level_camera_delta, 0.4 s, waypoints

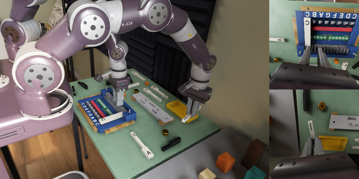R 250 458 621, 1 100 0, -73 0 68, 11. L -49 462 690, 0 100 0, -42 0 91, 27. Base. Camera 541, 2 50 86, 100 -5 0

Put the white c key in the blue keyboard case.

R401497543499419500497 L529500615500550501500 B500500500
